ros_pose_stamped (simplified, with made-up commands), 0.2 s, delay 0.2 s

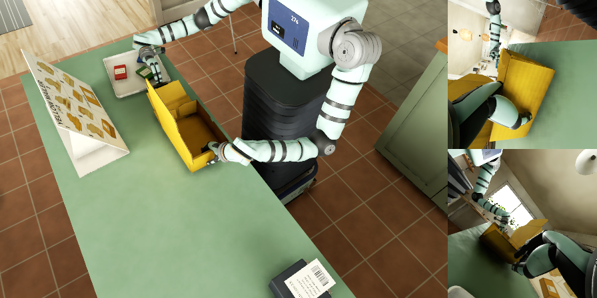R 452 -311 887, 15 69 -70, 17 68 71, 7, tips 12 29 104, 19 49 106, 3 49 106. L 487 106 845, 44 -12 -89, 9 99 -9, 5, tips 12 -32 103, 18 -50 104, 4 -51 105. Base. Camera 763 625 1775, -31 -47 -83, -82 57 -1
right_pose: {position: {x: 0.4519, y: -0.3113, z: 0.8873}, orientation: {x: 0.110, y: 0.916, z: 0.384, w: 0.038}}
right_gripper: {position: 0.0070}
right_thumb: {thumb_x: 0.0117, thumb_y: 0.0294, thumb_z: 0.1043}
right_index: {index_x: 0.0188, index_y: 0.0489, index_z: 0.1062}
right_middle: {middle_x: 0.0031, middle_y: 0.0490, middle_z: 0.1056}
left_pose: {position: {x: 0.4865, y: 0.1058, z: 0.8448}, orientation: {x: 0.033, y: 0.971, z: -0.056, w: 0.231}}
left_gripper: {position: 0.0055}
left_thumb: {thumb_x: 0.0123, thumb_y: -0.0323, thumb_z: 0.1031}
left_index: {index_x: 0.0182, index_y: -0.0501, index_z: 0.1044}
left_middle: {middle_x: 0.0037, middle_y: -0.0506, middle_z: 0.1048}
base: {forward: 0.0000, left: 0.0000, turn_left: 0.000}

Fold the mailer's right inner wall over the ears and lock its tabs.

right_pose: {position: {x: 0.4535, y: -0.2783, z: 0.8603}, orientation: {x: 0.079, y: 0.909, z: 0.408, w: 0.026}}
right_gripper: {position: 0.0215}
right_thumb: {thumb_x: 0.0122, thumb_y: 0.0235, thumb_z: 0.1042}
right_index: {index_x: 0.0178, index_y: 0.0550, index_z: 0.1055}
right_middle: {middle_x: 0.0031, middle_y: 0.0558, middle_z: 0.1053}
left_pose: {position: {x: 0.4868, y: 0.1060, z: 0.8435}, orientation: {x: 0.033, y: 0.971, z: -0.055, w: 0.232}}
left_gripper: {position: 0.0004}
left_thumb: {thumb_x: 0.0128, thumb_y: -0.0391, thumb_z: 0.1010}
left_index: {index_x: 0.0178, index_y: -0.0450, index_z: 0.1027}
left_middle: {middle_x: 0.0037, middle_y: -0.0476, middle_z: 0.1038}
